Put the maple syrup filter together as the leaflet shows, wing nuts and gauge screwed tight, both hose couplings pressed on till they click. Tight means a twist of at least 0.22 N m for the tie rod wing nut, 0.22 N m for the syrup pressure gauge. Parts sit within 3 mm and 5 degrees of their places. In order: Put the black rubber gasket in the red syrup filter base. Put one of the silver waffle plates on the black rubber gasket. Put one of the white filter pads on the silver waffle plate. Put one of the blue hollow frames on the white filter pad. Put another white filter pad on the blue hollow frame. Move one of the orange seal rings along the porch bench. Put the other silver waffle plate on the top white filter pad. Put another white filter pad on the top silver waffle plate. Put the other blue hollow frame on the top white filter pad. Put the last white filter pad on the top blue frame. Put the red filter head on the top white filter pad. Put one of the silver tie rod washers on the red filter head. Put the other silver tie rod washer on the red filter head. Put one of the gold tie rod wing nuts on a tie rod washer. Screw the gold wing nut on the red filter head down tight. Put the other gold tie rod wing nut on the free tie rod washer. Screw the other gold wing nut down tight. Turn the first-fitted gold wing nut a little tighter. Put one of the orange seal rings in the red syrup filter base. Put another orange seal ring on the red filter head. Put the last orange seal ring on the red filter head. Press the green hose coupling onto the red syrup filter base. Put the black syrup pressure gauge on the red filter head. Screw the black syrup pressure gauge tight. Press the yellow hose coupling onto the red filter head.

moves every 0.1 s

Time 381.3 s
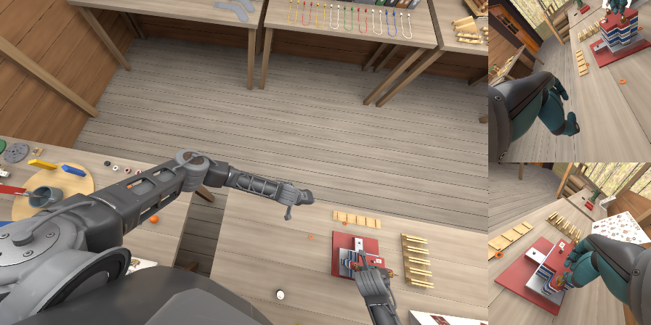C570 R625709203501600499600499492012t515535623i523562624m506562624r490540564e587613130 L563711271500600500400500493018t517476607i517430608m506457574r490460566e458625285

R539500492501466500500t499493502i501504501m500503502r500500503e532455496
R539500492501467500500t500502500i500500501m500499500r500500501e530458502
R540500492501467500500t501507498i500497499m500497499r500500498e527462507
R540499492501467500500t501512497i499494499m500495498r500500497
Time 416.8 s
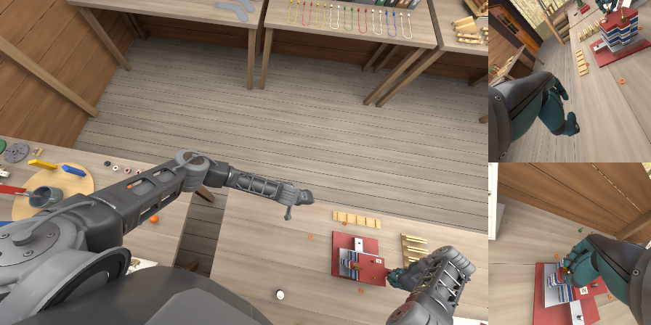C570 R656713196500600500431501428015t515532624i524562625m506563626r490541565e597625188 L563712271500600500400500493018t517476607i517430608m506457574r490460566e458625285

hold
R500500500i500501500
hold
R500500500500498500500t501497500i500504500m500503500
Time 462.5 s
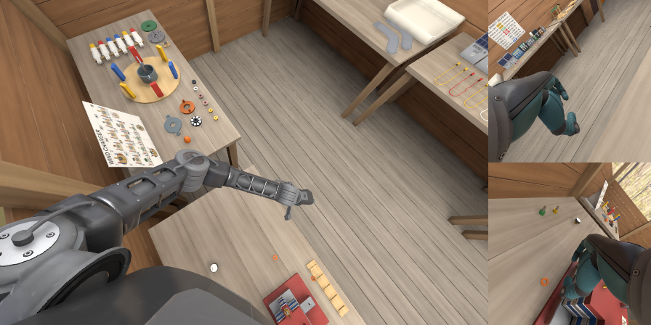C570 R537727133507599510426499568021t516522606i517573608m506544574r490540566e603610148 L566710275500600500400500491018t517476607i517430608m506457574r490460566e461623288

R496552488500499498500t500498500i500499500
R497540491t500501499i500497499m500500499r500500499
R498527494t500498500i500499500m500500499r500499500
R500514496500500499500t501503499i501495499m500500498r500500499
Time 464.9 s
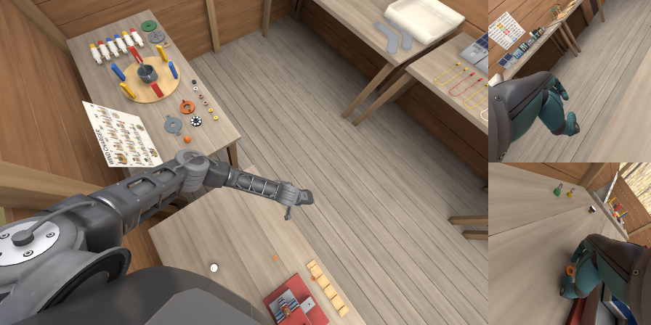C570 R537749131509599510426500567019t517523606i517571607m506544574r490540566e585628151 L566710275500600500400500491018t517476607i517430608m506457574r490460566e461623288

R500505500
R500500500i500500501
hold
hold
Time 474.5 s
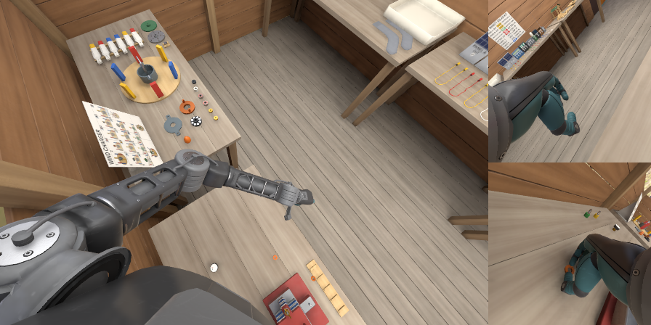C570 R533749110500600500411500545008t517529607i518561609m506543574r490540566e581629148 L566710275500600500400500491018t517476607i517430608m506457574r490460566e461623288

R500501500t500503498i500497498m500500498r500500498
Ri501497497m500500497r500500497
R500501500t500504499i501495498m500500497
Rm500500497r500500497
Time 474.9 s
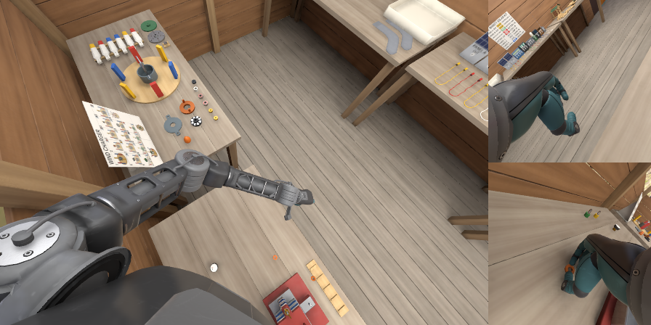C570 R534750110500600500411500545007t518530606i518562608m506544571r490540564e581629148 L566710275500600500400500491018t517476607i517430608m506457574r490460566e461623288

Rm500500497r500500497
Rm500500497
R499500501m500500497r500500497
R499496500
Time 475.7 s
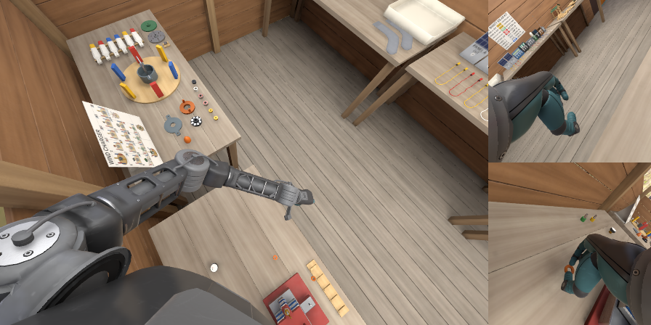C570 R534741110500600500411500545007t518530607i518561608m506544565r490541559e588624147 L566710275500600500400500491018t517476607i517430608m506457574r490460566e461623288

R510455511501506501500
R515450517500510500500e539459499
R517448522500512500500
R519448525501513500500
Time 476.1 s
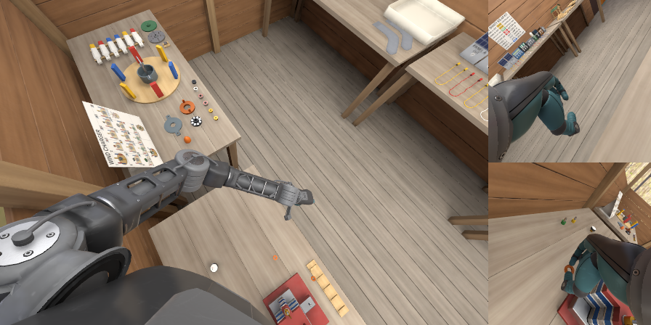C570 R540720118501600500418501557007t518530607i518561608m506545564r490542558e604607146 L566710275500600500400500491018t517476607i517430608m506457574r490460566e461623288

R521448525501513501500
R522450527501515501500
R525454531501517501500
R528462535500519500500
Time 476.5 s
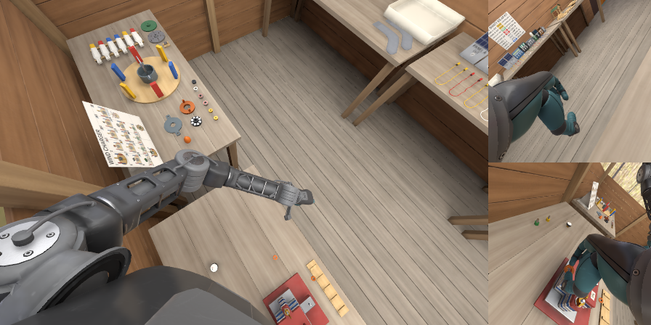C570 R548701129500600500431500572007t518530607i518561608m506545564r490542558e614585145 L566710275500600500400500491018t517476607i517430608m506457574r490460566e461623288

R531474540500521500500
R533494542501523501500
R533513542501523501500
R530530539501521500500
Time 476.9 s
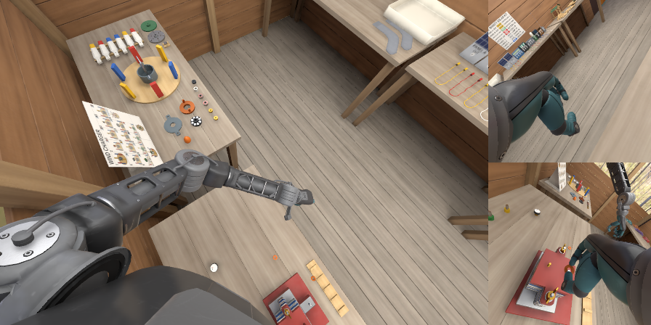C570 R563699148499600500460500592007t518530607i518561608m506545564r490542558e616574146 L566710275500600500400500491018t517476607i517430608m506457574r490460566e461623288

R526541535500518500500
R523547531500516500500
R521549528500514500500e495541512
R519549525500513499500e493542514
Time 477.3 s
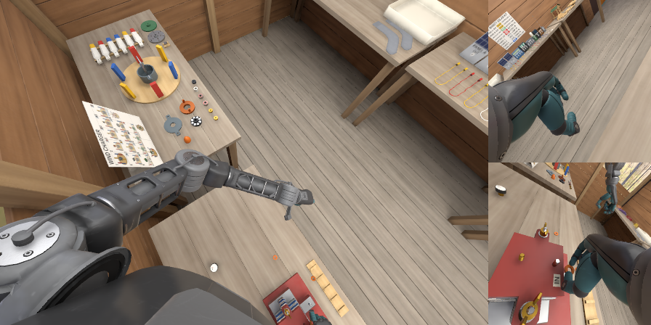C570 R572719161499600500482500598007t518530607i518561608m506545564r490542558e615588149 L566710275500600500400500491018t517476607i517430608m506457574r490460566e461623288

R517544522500511499500
R511534515500509500500
R507521509500506500500
R504510504
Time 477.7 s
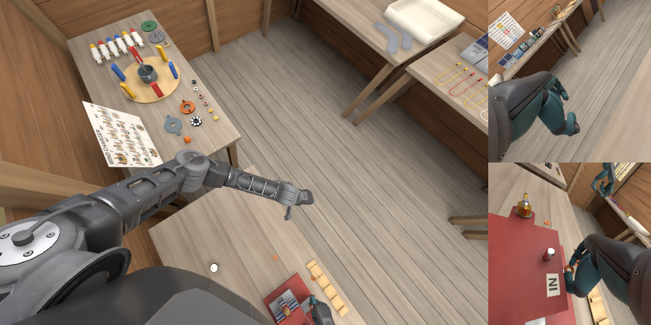C570 R577731167499600501494499600007t518530607i518561609m506545564r490542558e612601153 L566710275500600500400500491018t517476607i517430608m506457574r490460566e461623288

R501504501
hold
hold
R501500500
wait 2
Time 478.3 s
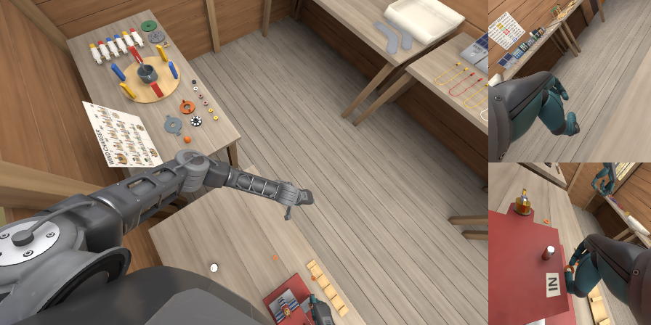C570 R577732167499600500493499600007t518530607i518561609m506545564r490542558e611601153 L566710275500600500400500491018t517476607i517430608m506457574r490460566e461623288

hold
R500501500
R500503500498500503500
R501504500497500505500
R503505500497500506500
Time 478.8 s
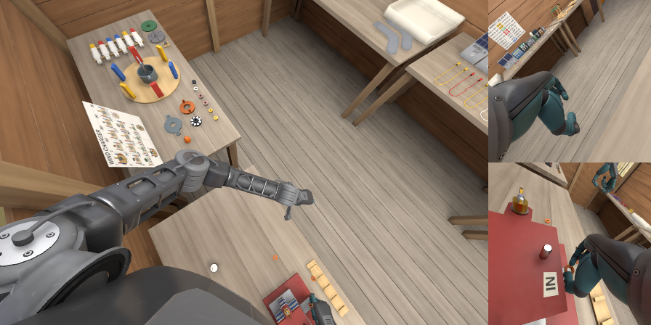C570 R577733167496600498493502600007t518530607i518561609m506545564r490542558e612601154 L566710275500600500400500491018t517476607i517430608m506457574r490460566e461623288

R502505500498500506500
R502505501498500505500
R501505500498500504500
R500506500
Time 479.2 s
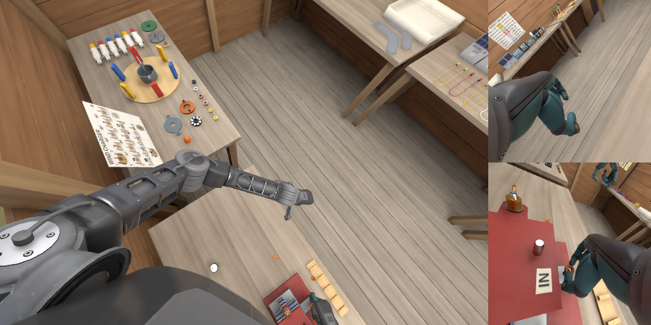C570 R578735167488599495493505600007t518531607i518562609m506545564r490542558e612602155 L566710275500600500400500491018t517476607i517430608m506457574r490460566e461623288

R500500500500500500500
hold
hold
hold
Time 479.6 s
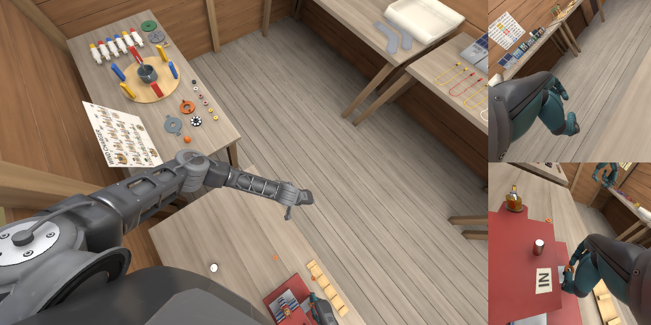C570 R578735167489599495493504600007t518531607i518561609m506545564r490542558e612602155 L566710275500600500400500491018t517476607i517430608m506457574r490460566e461623288

hold
hold
R500498500
R500497500
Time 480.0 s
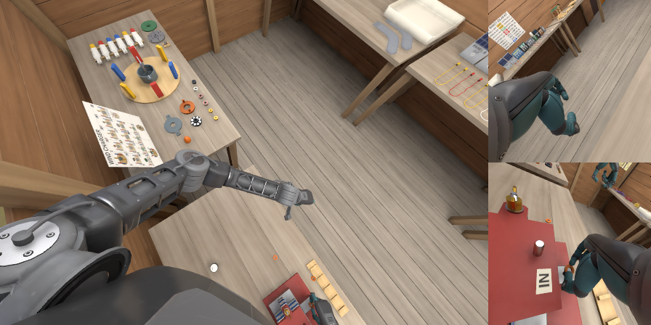C570 R578735167489599495493504600007t518531607i518561609m506545564r490542558e612602155 L566710275500600500400500491018t517476607i517430608m506457574r490460566e461623288

R500497500
hold
hold
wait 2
R500500500501500499500
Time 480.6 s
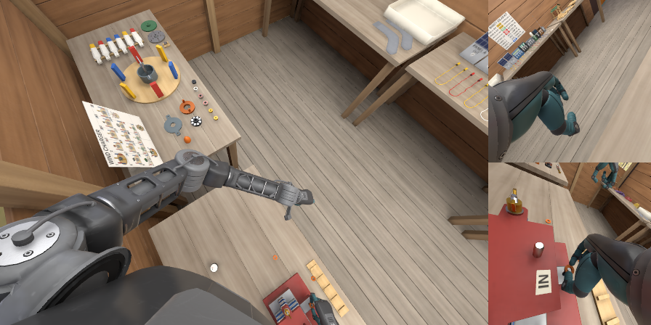C570 R578734167489599495493504600007t518531607i518561609m506545564r490542558e612601155 L566710275500600500400500491018t517476607i517430608m506457574r490460566e461623288

R499501499503500497500
R498502498505500496500
R498502498504500496500
R499503499502500497500
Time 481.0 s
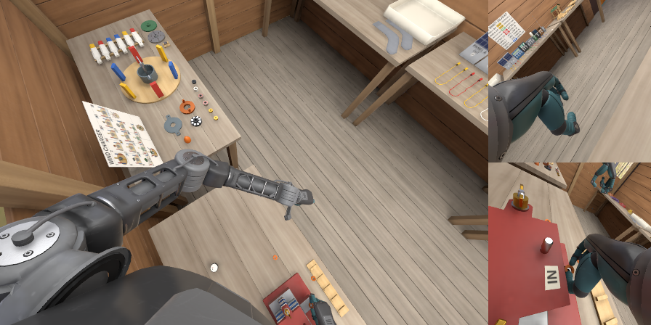C570 R578735167494600501493499600007t518531607i518561609m506545564r490542558e611603154 L566710275500600500400500491018t517476607i517430608m506457574r490460566e461623288

R500505499
R500505500
R500505500
R500505500
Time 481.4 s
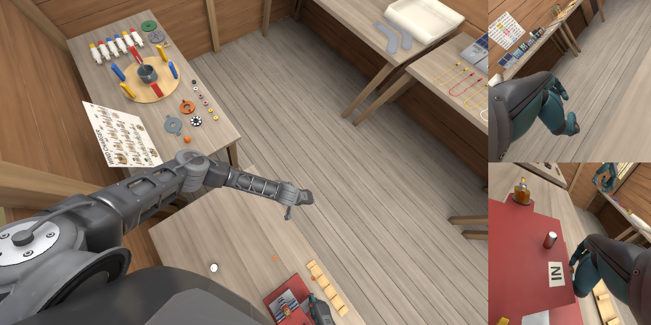C570 R578737166494600501493499600007t518531607i518561609m506545564r490542558e610605154 L566710275500600500400500491018t517476607i517430608m506457574r490460566e461623288

R500506500
R500505500
R500505500
R500505500
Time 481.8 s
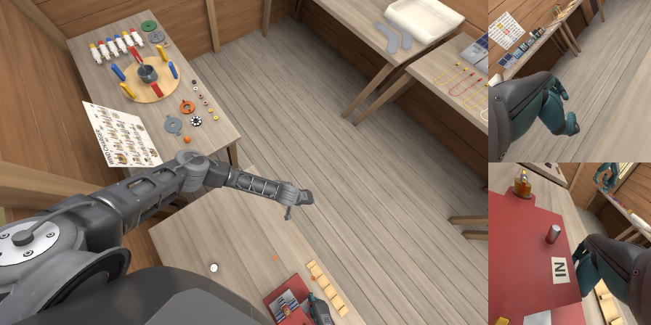C570 R577739167494600501493499600007t518531607i518561609m506545564r490542558e609607155 L566710275500600500400500491018t517476607i517430608m506457574r490460566e461623288

R500506500
R500504500
R500499500
hold
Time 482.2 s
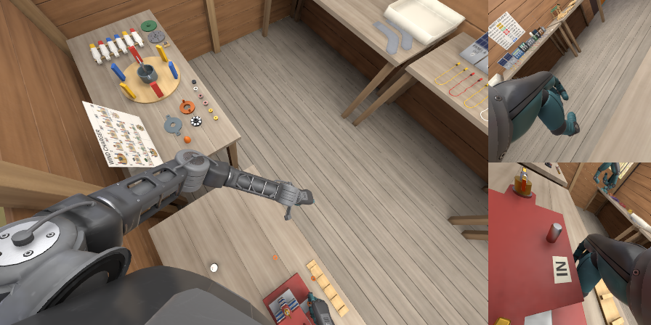C570 R577739166494600501493499600007t518531607i518561608m506545564r490542558e608608155 L566710275500600500400500491018t517476607i517430608m506457574r490460566e461623288

hold
hold
R500500500
hold
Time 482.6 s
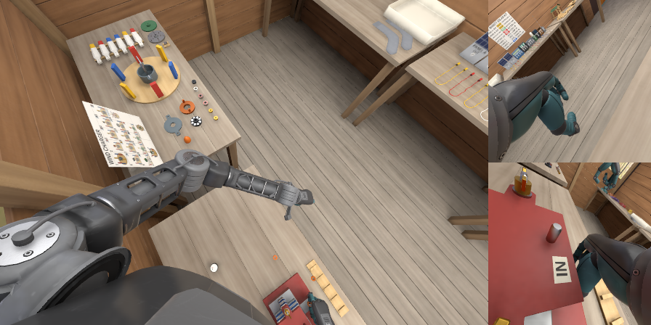C570 R577739166494600501493499600007t518531607i518561609m506545564r490542558e608608155 L566710275500600500400500491018t517476607i517430608m506457574r490460566e461623288

Rt500501499i501497499
R500499500t499500500i500499500
Rt500498500i500502500
Rt500495501i499505500
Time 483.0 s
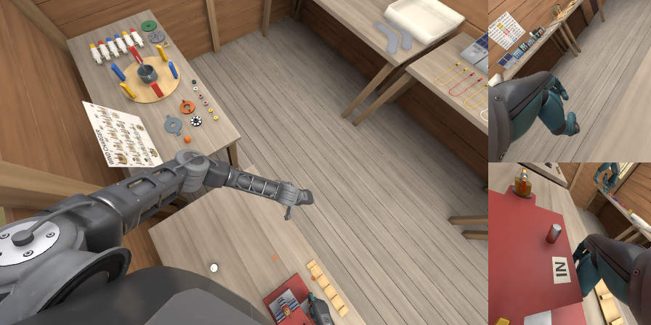C570 R577739166494600501493499600009t518530607i518562609m506545564r490542558e608607155 L566710275500600500400500491018t517476607i517430608m506457574r490460566e461623288

R500497500t500492500i499509500m500499502r500499502
R500491500t500495499i499507499m500499505r500499505
R501482500t499498499m500500506r500499506
R501471500m500500506r500499505
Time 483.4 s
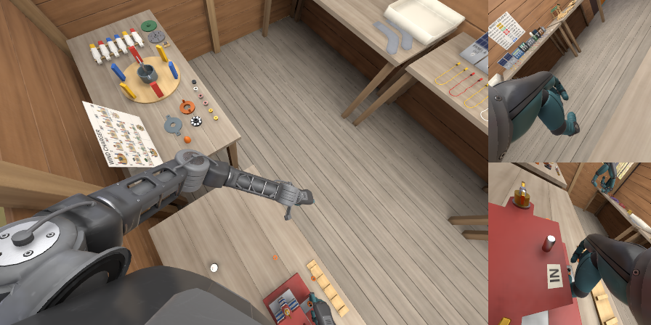C570 R578734166495600501493499600018t517524606i517570608m506544570r490541563e610604154 L566710275500600500400500491018t517476607i517430608m506457574r490460566e461623288

R501461500m500500505r500499503
R500453500r500500502
R500455500m500500502
R500465500
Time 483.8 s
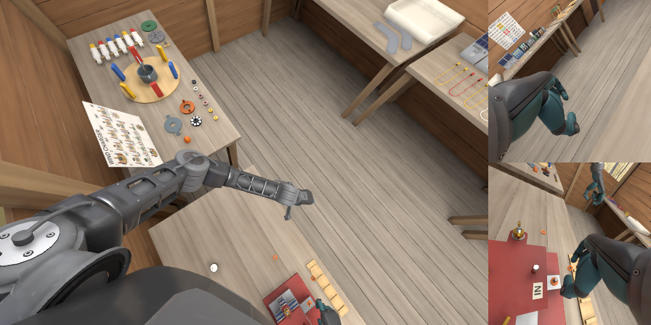C570 R578715166495600500493499600018t517524606i517570608m506544574r490540566e616587150 L566710275500600500400500491018t517476607i517430608m506457574r490460566e461623288

R500479500501500501500
R499490500
R499496499
R500499499
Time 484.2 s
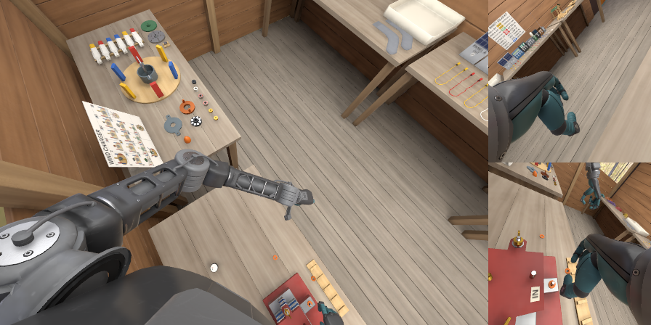C570 R577711166494600501493499600018t517524606i517570608m506544574r490540566e616581148 L566710275500600500400500491018t517476607i517430608m506457574r490460566e461623288

hold
hold
hold
hold
R502511508501495496500t500499500i500501500
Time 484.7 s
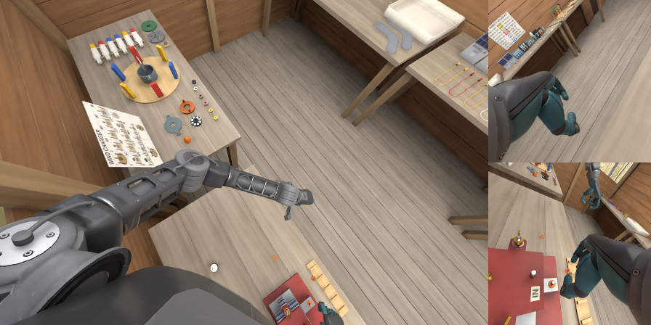C570 R578712166494600501493498600018t517524606i517570608m506544574r490540566e616581148 L566710275500600500400500491018t517476607i517430608m506457574r490460566e461623288

R504523517502489492500
R505536527504483488500
R508544531505479484500
R508548533505477483500e491543520
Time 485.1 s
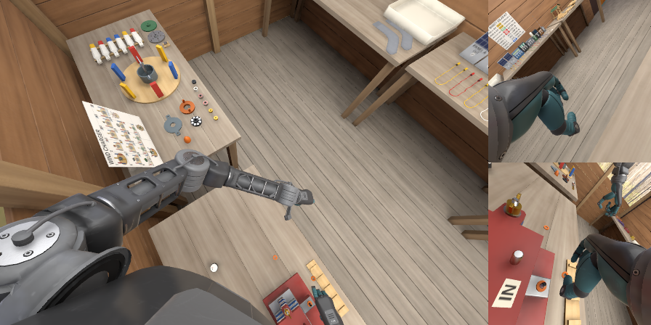C570 R581728178512599508467496594019t517523606i517571608m506544574r490540566e614594152 L566710275500600500400500491018t517476607i517430608m506457574r490460566e461623288

R508545532504478484500e489541521
R507534526503483487500e490531518
R504523516502489492500
R502512508501494496500
